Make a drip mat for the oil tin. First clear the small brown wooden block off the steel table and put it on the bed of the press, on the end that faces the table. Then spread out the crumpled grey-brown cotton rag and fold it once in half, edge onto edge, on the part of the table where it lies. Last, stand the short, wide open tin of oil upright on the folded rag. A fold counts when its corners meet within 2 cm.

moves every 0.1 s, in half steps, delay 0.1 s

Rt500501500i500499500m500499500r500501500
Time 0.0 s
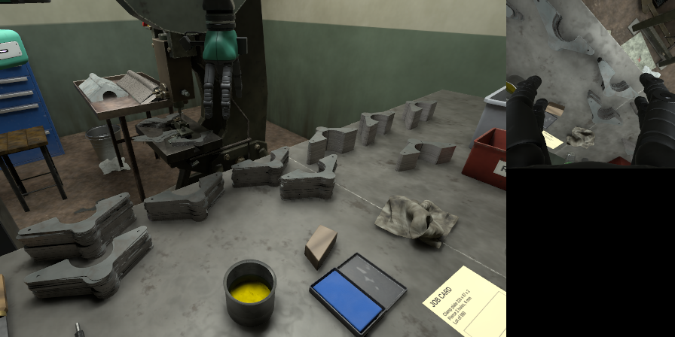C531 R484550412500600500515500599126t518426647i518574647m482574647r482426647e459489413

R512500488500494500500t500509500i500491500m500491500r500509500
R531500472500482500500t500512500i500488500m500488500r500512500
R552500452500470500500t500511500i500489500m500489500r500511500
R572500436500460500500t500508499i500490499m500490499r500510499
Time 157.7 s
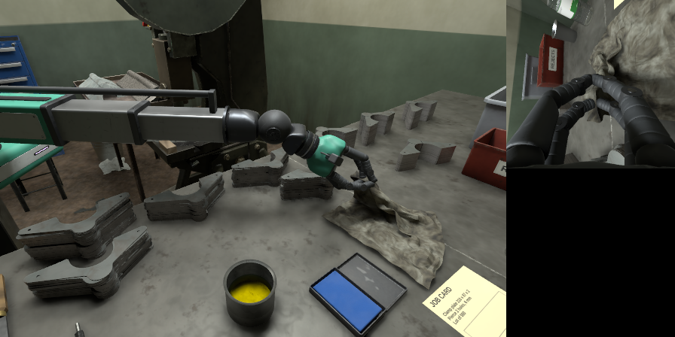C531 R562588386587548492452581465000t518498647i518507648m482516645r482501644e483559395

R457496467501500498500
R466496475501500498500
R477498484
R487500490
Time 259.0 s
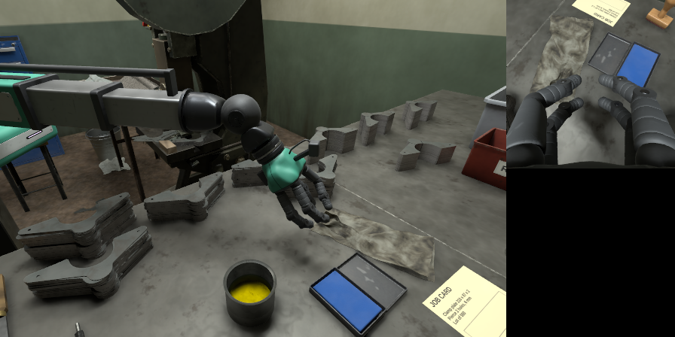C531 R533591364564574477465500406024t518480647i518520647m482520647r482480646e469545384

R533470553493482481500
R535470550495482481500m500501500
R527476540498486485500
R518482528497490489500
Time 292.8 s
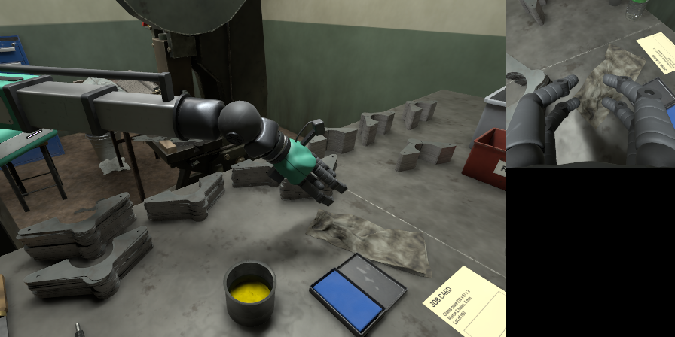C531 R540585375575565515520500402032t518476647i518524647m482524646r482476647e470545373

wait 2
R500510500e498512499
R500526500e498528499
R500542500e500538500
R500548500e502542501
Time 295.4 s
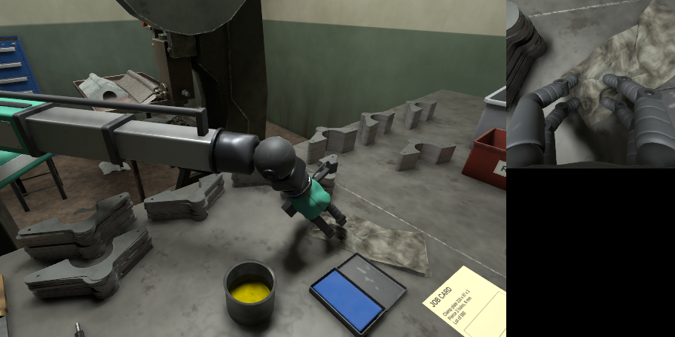C531 R540608376552581528547500412032t518476647i518524647m482524646r482476647e485558366

Rt500505500i500495500m500496500r500505500
hold
Rt500505500i500495500m500496500r500505500
Rt500505500i500495500m500496500r500506500
Rt500505500i500495500m500496500r500505500
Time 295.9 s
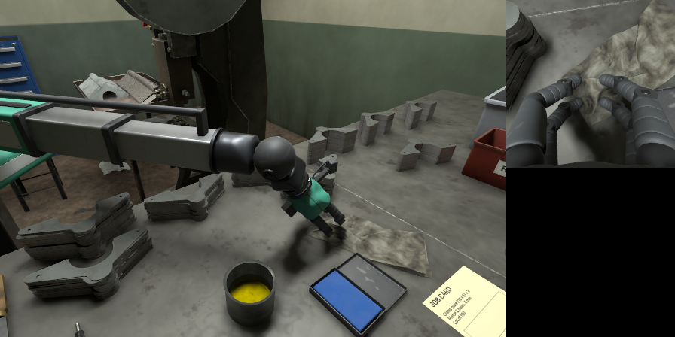C531 R540608376552581528547500412020t518483647i518519647m482519646r482482647e485558366

Rt500505500i500495500m500496500r500506500
Rt500505500i500494500m500496500r500506500
Rt500505500i500494500m500496500r500506500
Rt500505500i500494500m500496500r500506500
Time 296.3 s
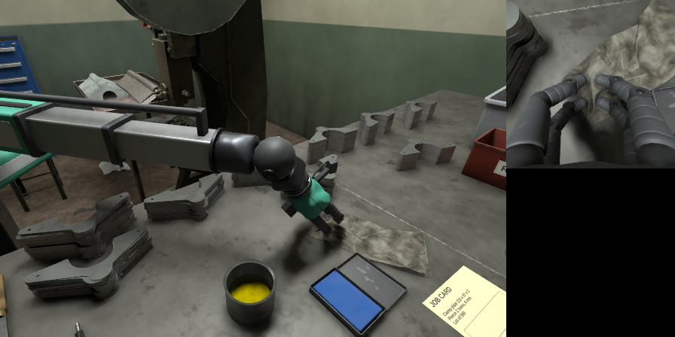C531 R540608376552581528547500412007t518489647i518512647m482515646r482488647e485558366

Rt500505500i500494500m500495500r500506500
Rt500505500i500494500m500495500r500506500
Rt500505500i500494499m500495500r500506499
Rt500506500i500493499m500495500r500507499
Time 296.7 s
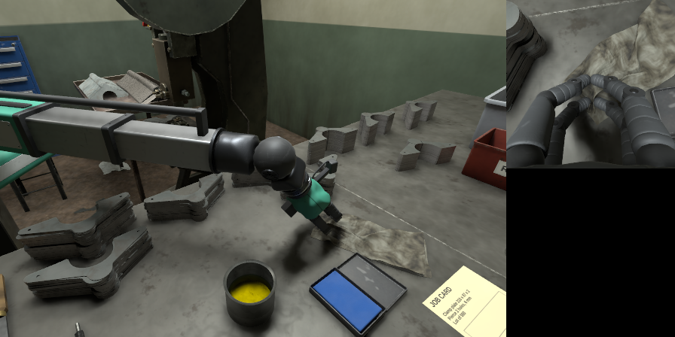C531 R540608376552581528547500412000t518494647i518507648m482511647r482493648e485558366

Rt500506499i500493499m500494499
Rm500493499
Rt500507497i500490496m500491497r500509496
Rt500515492i500479488m500480490r500521489
Rt500524486i500467479m500468481r500533479
Rt500529482i500461472m500461474r500540472
Rt500528482i500461472r500540472
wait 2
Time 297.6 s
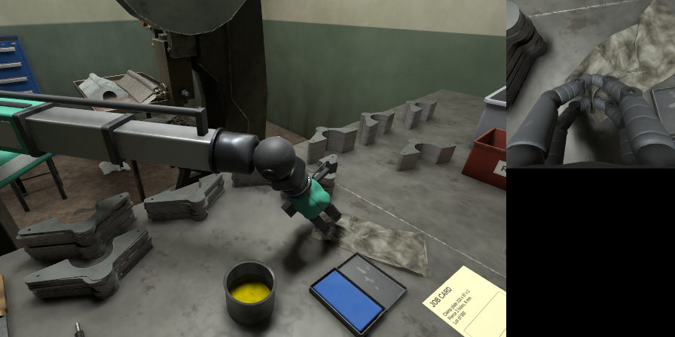C531 R540608376552581528547500412000t518497647i518506648m482510648r482494648e485558366

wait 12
R501492498501500494500
R499482495506500487500
R497472493510500480500
R497464493514502478500
R500460493515506476500
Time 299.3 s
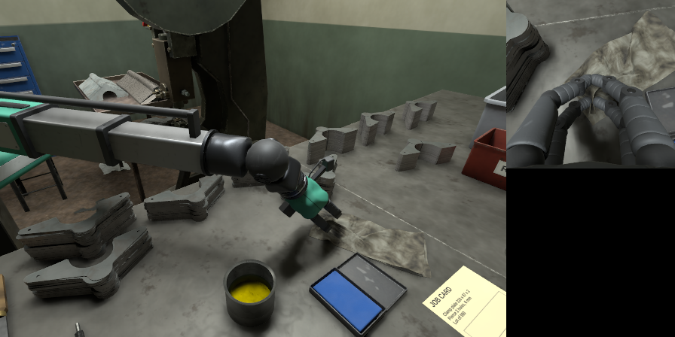C531 R540603375560573532547500412000t518497647i518506648m482510648r482494648e478558362

R504460493512508477500
R509460494509510477500
R509462494509510477500
R508470495508508484500
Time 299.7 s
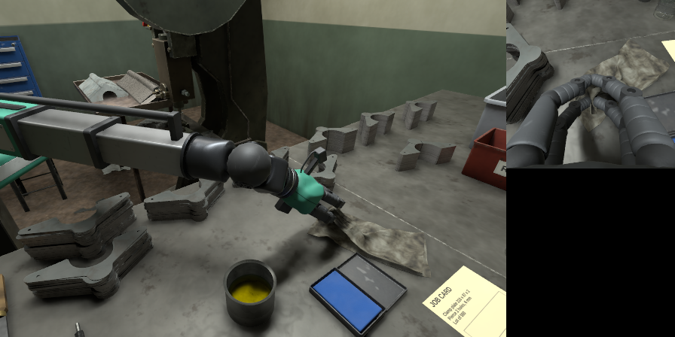C531 R542594373574558534541500409000t518497647i518506648m482510648r482494648e472558361

R507480497505506489500
R503490499
R500496500
hold
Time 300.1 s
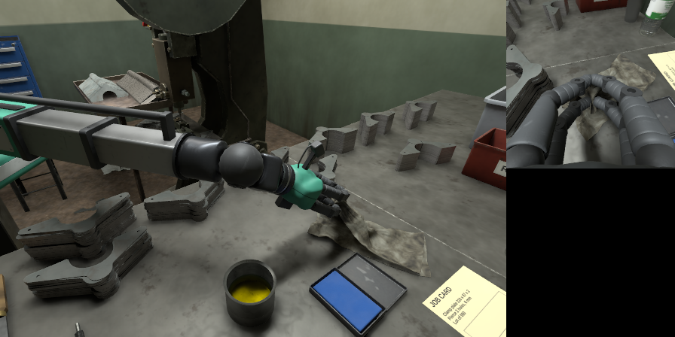C531 R543590373579552532538500408000t518497647i518506648m482510648r482494648e471558361

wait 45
R512496507501500498500
R524494515502500497500
R534492521502500497500
R541492525503500495500
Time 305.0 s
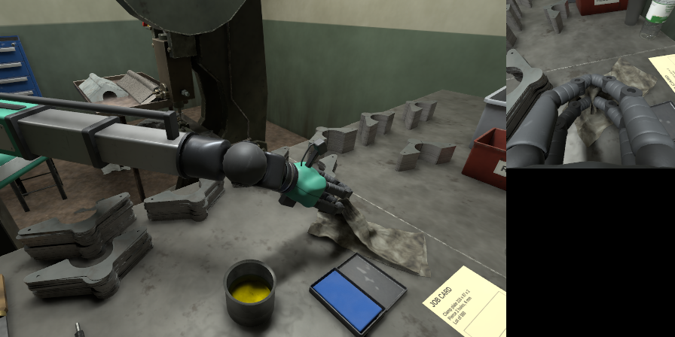C531 R546589375580551533538500408000t518497647i518506648m482510648r482494648e475558363

R544492527
R545496530
R545500530
R544502527
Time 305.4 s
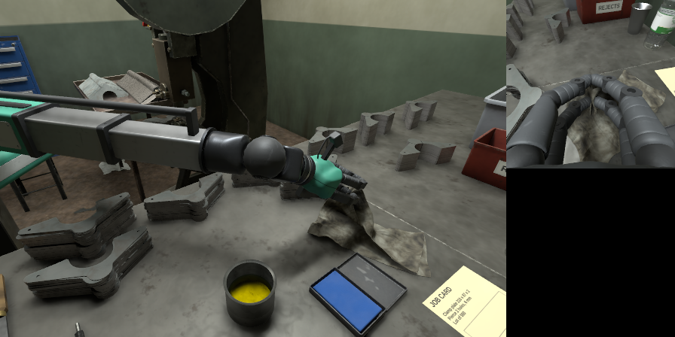C531 R556588381581549534538500408000t518497647i518506648m482510648r482494648e484558368

R544508527498500503500
R542512528497500505500
R533510523500500504500
R521506515498500503500
